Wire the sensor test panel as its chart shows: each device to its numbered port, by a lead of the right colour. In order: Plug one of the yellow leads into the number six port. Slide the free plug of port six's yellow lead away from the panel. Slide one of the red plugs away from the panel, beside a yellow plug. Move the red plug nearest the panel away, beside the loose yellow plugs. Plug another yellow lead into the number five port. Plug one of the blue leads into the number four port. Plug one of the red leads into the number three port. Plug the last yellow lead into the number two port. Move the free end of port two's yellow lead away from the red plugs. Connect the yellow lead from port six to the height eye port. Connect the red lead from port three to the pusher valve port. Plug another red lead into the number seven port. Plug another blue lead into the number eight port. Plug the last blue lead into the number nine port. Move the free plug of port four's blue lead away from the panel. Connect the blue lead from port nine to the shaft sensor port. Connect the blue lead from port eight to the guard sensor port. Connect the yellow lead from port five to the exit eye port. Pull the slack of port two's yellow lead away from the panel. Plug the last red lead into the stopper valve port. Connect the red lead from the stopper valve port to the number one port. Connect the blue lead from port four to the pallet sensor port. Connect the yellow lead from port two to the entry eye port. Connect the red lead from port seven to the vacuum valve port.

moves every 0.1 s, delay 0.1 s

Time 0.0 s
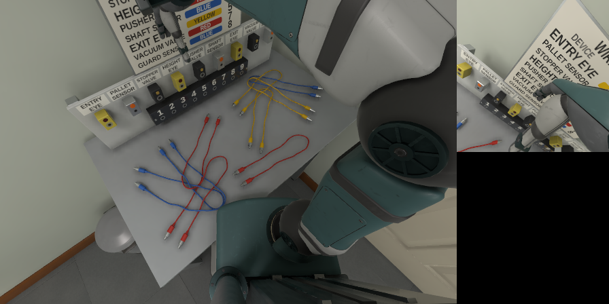C562 R470577363500600500442500581096t515488623i521606624m504606625e541529269

hold
R500499500
R500496500e500496500
R500491500e500491500
R500487500e500486500
R500483500e500482500
R500479500e500479500
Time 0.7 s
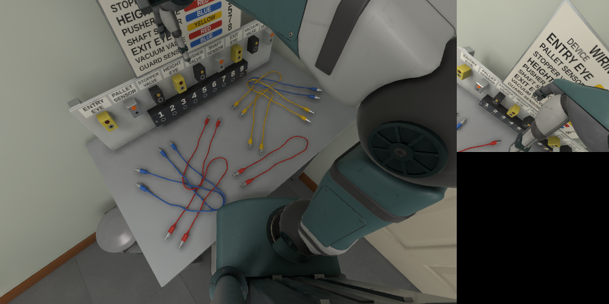C562 R470577363500600500442500581096t515488623i521606624m504606625e541529269

R500476500e500478500
R501473500e500478500
R501474500e500479500
R500477500e500479500
R500479500e500479500
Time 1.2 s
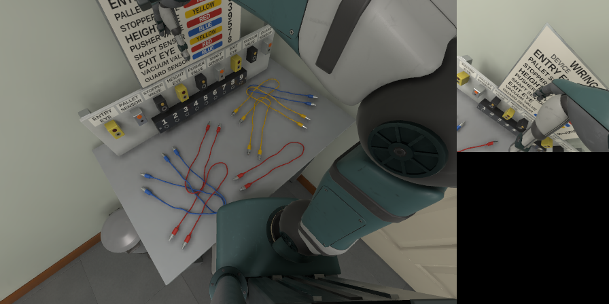C562 R470575363500600500442500581096t515488623i521606624m504606625e541529269

R500479500e500479500
R500480500e500479500
R500480500e500479500
R500480500e500479500
R500479500e500479500
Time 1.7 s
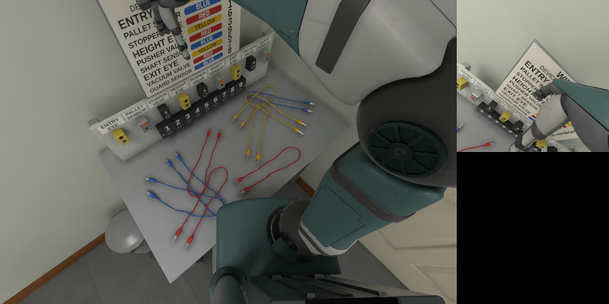C562 R470575363500600500442500581096t515488623i521606624m504606625e541529269

R500479500e500479500
R500479500e500479500
R500480500e500479500
R500479500e500479500
R500479500e500479500
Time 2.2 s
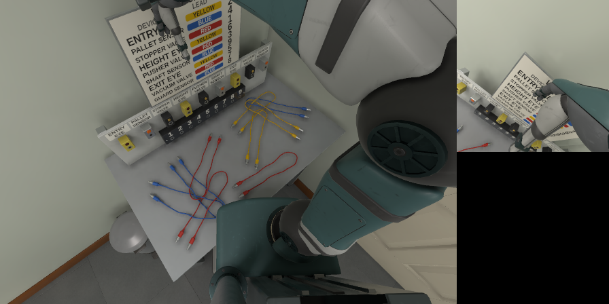C562 R470575363500600500442500581096t515488623i521606624m504606625e541529269

R500479500e500479500
R501478500e500479500
R501480500e500479500
R500479500e500479500
R500479500e500479500
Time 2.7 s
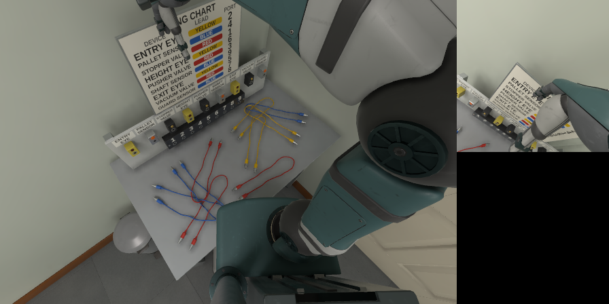C562 R470575363500600500442500581096t515488623i521606624m504606625e541529269

R500479500e500479500
R500479500e500479500
R500479500e500479500
R500480500e500479500
R500480500e500479500
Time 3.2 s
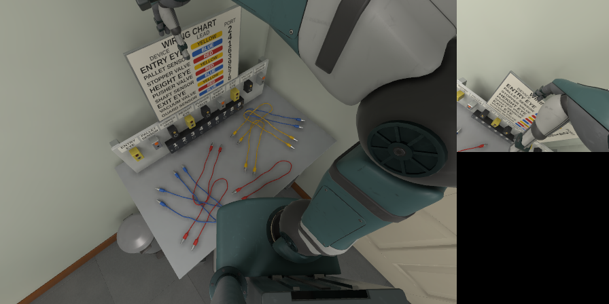C562 R470575363500600500442500581096t515488623i521606624m504606625e541529269

R500481500e500479500
R501484500e500479499
R501489500e500484499
R500494500e500492500
hold
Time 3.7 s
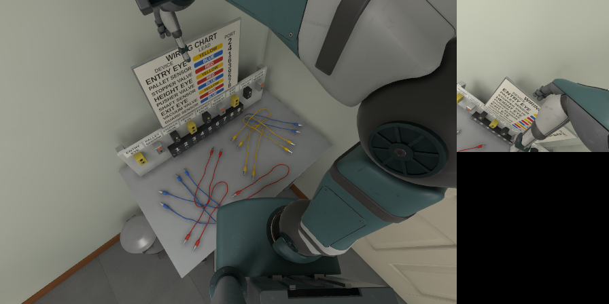C562 R470577363500600500442500581096t515488623i521606624m504606625e541529269

R500499500
hold
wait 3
Ri499500500m500490500
Ri497500500m500466493
Ri495500500m501446471
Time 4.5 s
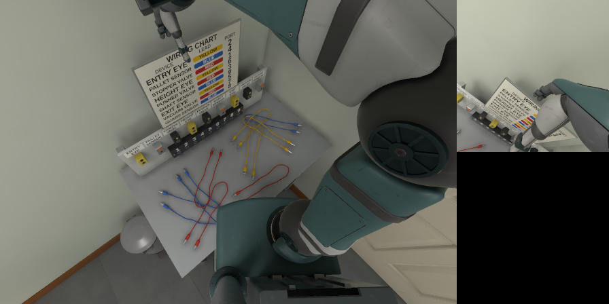C562 R470577363500600500442500581096t515488623i521606624m504604625e541529269

Ri495500500m502452457
Rm502475463
hold
Rm500497492
Rm500499494
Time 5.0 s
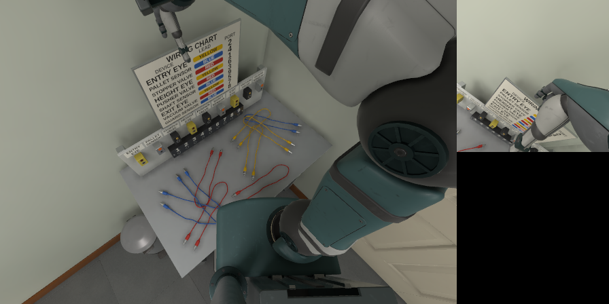C562 R470577363500600500442500581072t515488623i515605624m506544580e541529269

Rm500500496
hold
hold
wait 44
R504514503501500500500t500505502i500490502
R508531507502500499500t500512501i500483498
